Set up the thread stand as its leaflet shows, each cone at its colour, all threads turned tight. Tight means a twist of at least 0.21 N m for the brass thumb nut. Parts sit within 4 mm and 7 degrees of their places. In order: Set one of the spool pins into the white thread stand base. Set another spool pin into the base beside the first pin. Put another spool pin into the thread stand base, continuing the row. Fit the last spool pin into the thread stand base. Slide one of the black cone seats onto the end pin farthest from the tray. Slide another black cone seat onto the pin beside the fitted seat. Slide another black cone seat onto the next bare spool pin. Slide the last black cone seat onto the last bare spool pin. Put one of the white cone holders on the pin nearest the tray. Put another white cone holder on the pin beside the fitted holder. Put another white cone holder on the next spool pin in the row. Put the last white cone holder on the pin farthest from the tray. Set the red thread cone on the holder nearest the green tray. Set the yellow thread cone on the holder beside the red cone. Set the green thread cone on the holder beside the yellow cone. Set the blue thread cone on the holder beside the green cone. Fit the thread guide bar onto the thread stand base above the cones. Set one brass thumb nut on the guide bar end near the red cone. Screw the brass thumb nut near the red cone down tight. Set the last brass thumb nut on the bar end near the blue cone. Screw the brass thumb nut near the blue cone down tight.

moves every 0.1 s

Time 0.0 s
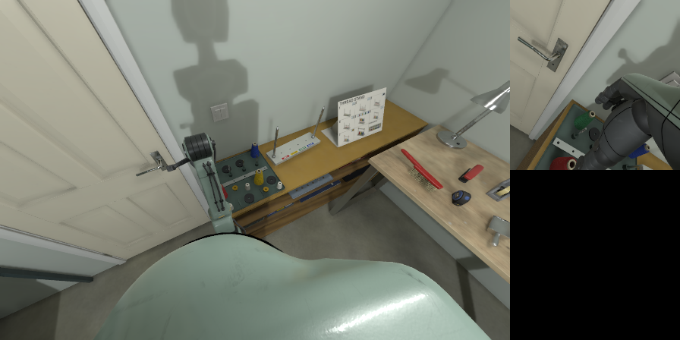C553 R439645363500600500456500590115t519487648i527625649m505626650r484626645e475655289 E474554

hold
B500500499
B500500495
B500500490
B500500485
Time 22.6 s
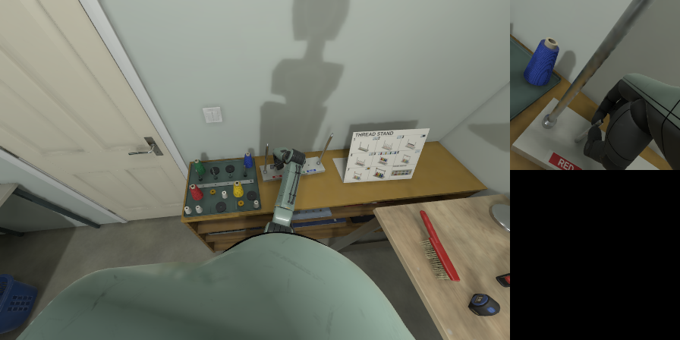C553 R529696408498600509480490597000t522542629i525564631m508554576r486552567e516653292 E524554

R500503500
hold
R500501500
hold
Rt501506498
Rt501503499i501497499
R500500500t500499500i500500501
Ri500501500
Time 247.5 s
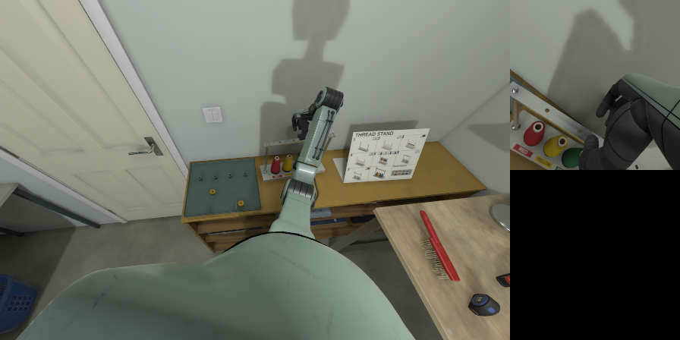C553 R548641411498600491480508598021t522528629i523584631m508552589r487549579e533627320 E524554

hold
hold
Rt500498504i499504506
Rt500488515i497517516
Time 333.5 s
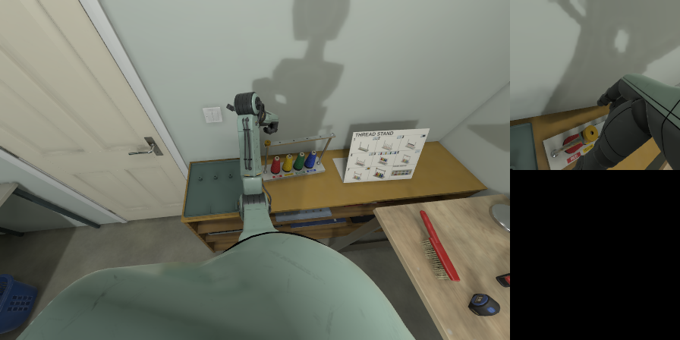C553 R507636403500600500564500577081t519488648i520624649m508552592r487548580e496638315 E524554

hold
hold
hold
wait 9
R492502497500498500500t500507501i500496501
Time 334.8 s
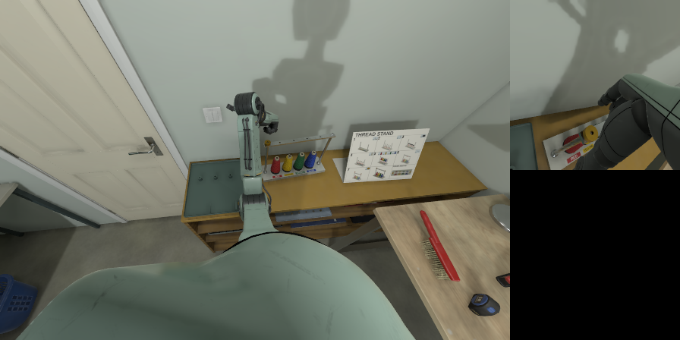C553 R507636403500600500564500577082t519487648i520624649m508552590r487548580e496638315 E524554

R484506493500495500500t500511501i500493501
R476511488500492500500t500513501i500490501
R472516484500490500500t500512500i500492499
R474523478500487500500t500511500
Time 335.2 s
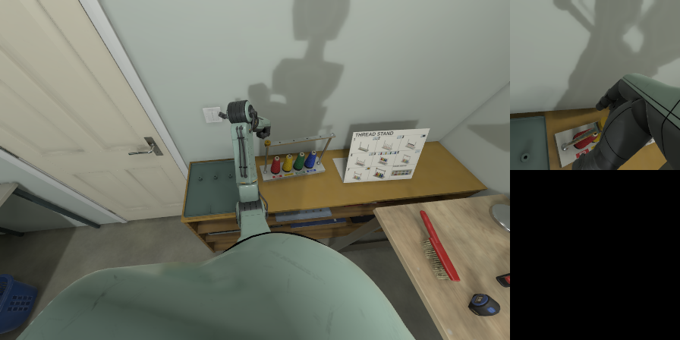C553 R497640398500600500555499584062t520501649i520612651m508552590r487548580e493643309 E524554

R478529473500485500500t500511500i500495499
R484532470500485500500t500511500i500493500
R487534469499485501500t500511500i500490500
R488535470499485501500t500510500i500489500
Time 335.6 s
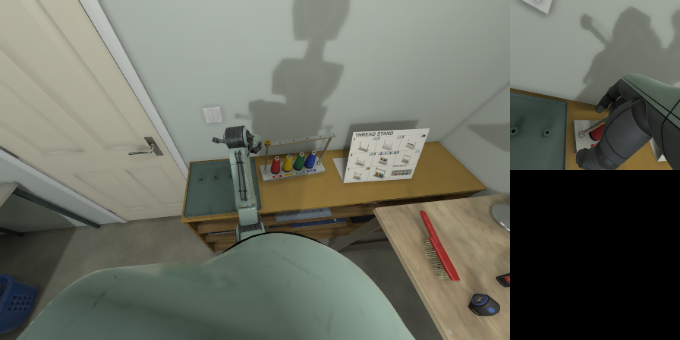C553 R489654385500600500534500594044t520514649i520603650m508552590r487548580e494654292 E524554

R488535470500485500500t500502500i500489500
R489535470500486500500t500501500i500495500
R490535470500487501500t500502500i500495500
R491535470499487501500t500507499i500494499m500500499r500500499
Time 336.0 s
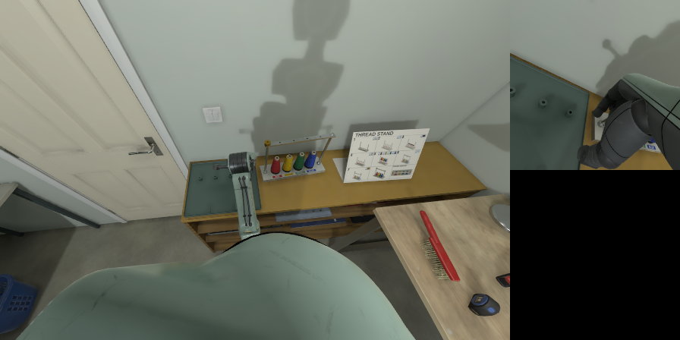C553 R484670372500600501513499599036t520518649i520594650m508552590r487548580e497662272 E524554

R491537470499487500500t500499500i500499500r500500501
R491537472500488500500t500499500i500499500r500500501
R492537474500490501500t500498500r500500501
R493534479500493501500
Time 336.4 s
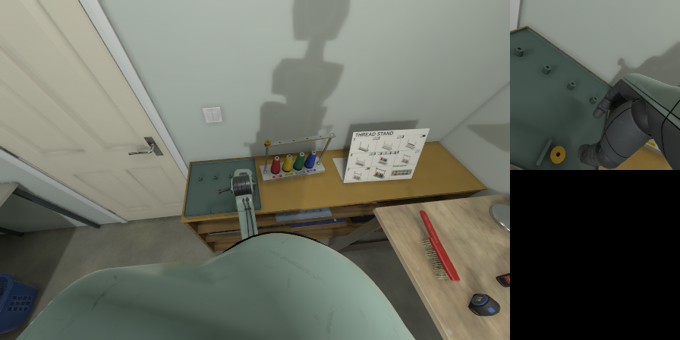C553 R480686359500600500494500600033t519520649i520591650m508552589r487548580e501665253 E524554

R495532483500495500500t500501500
R497528489500497500500m500500501
R498524493
R498518497
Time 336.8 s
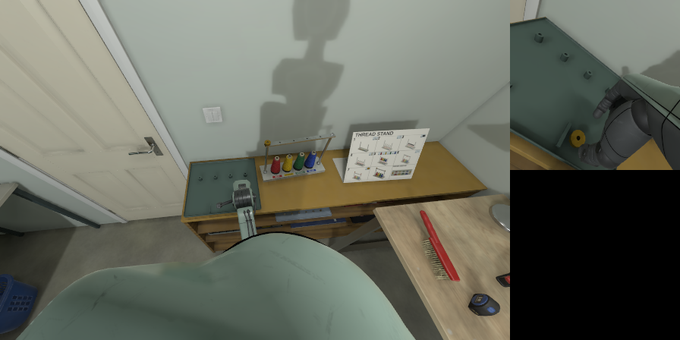C553 R478699354500600500489500599032t519520649i520591650m508552590r487548580e503665243 E524554

R499513499
R500506500
hold
hold
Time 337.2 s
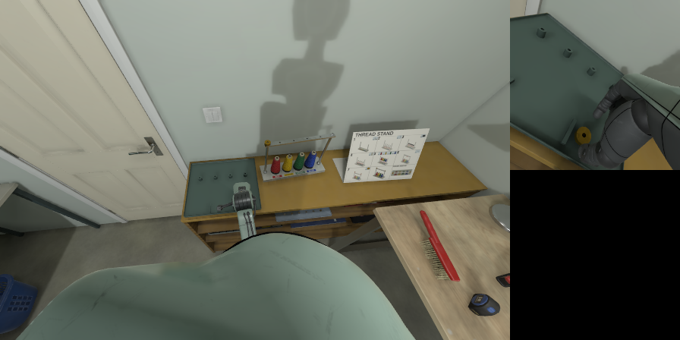C553 R478703353500600500489500599032t519521649i520591650m508552590r487548580e503665242 E524554

R501506500t500502500i500499500
R501513500t500505500i500496500
R500514500
R500512500t500504500i500496500
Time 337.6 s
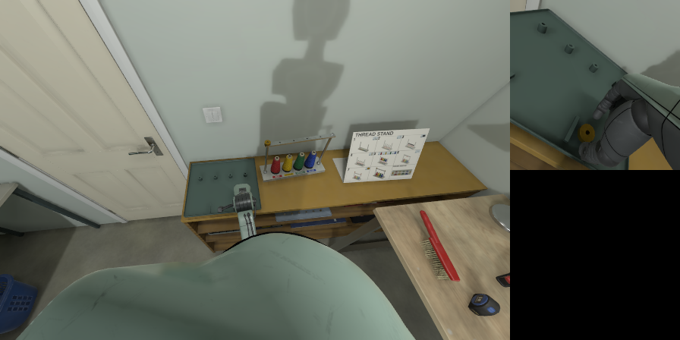C553 R478707353500600500489500599027t520524649i520589650m508552590r487548580e503665241 E524554

R500509500t500504500i500496500
R500506500t500504500i500496500
R500503500500499500500t500504500i500496500
Rt500504500i500496500
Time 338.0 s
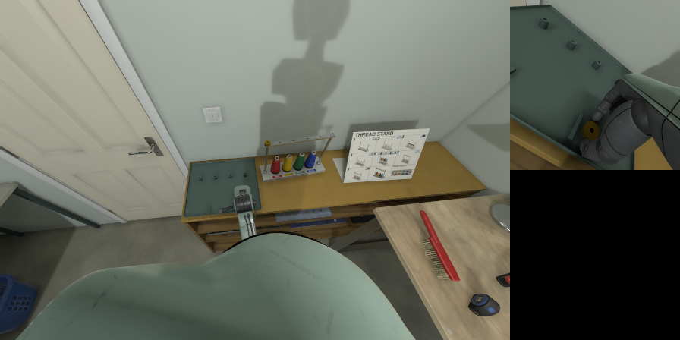C553 R478710354500600500489500599021t520528649i520585650m508552590r487548580e503665241 E524554

Rt500504500i500496500
Rt500504500i500496500
Rt500504500i500496500
Rt499505500i500496500
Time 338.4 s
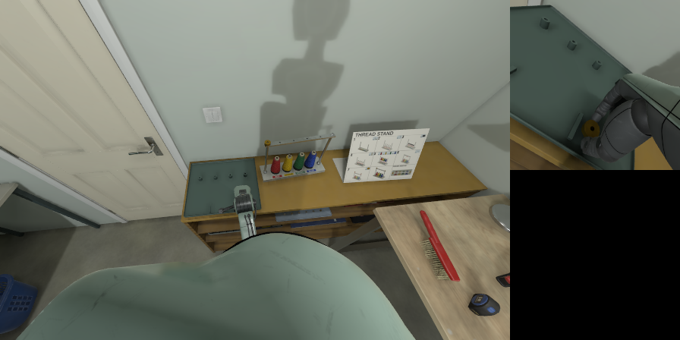C553 R478710354500600500488500599015t520532649i520581650m508552590r487548580e503665241 E524554

Rt500501500i500499500
Rt500505499i500495499m500500499r500500498
R500497500t501509497i501490497m500499496r500500496
R500493500t502513497i502488497
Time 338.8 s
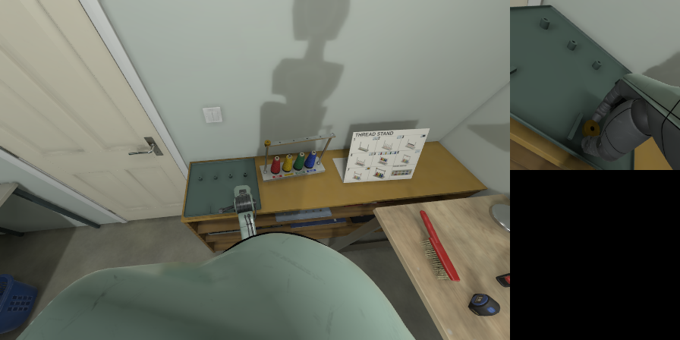C553 R478709353500600500488500599013t519533649i520580650m508552589r487548578e503665241 E524554

R500488500m500500496r500500496
R500485500t502513497i502488497m500500496r500500497
R500484500t501513497m500500496r500500497
R500485500m500500496r500500497
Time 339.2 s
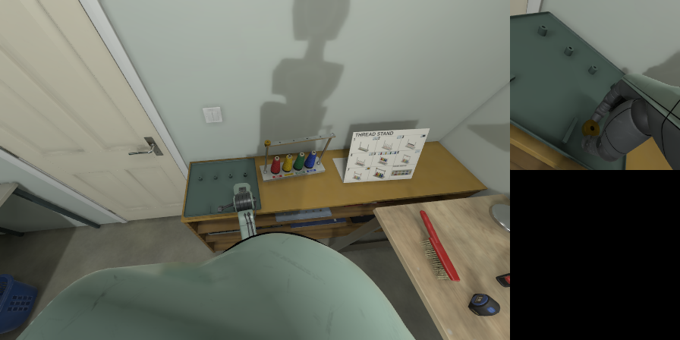C553 R478703353500600500488500599012t520534649i521579650m508552583r487548574e503665242 E524554

R500488500m500500496r500501497
R500491500
Rm500500496r500501497
R500498500
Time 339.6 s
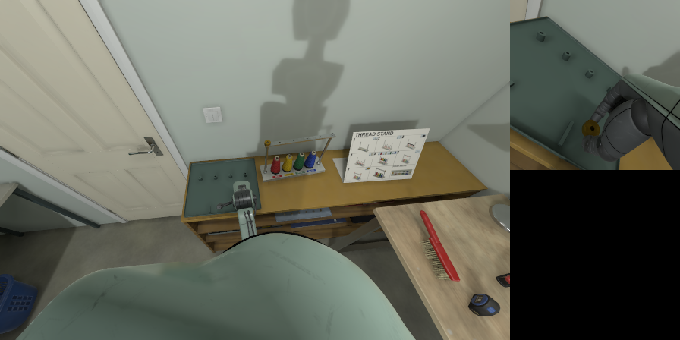C553 R478699353500600500488500599012t519534649i521579650m508552579r487549571e503665243 E524554

Rt502512497m500501497r500501497
hold
R502499501
R509495504m500501499r500502499
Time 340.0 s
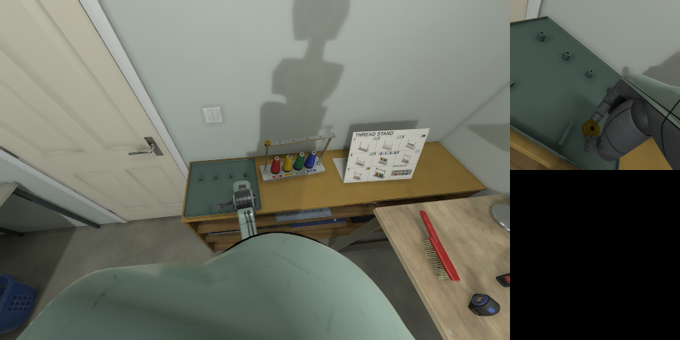C553 R478699354500600500488500599013t520534649i521579650m508553576r487550568e503665243 E524554

R517489509500501500500
R526483514
R534478518500501500500
R539475521500502500500
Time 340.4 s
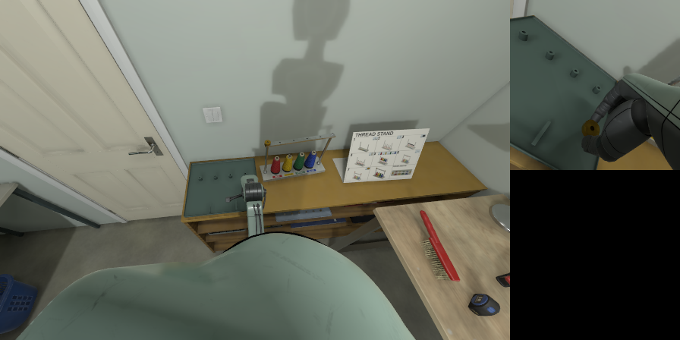C553 R489692359500600500490500599013t520534649i521579650m508554576r487552567e502665250 E524554

R541473522
R541473522500502500500
R542473522
R542473521500502499500
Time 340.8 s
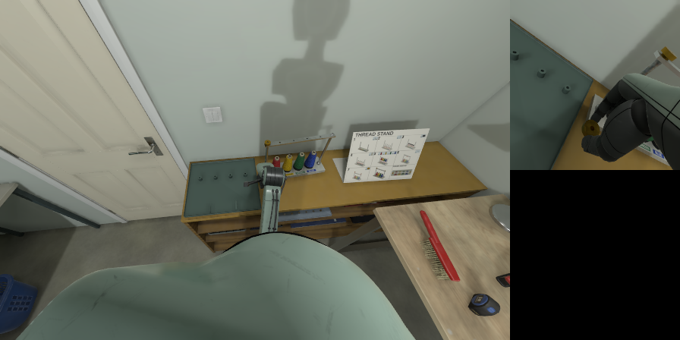C553 R508680369499600500492500600013t520534649i521579650m508554575r487552567e505664264 E524554

R542473521500503499500
R541473522
R542473522500502499500
R542473521500503499500
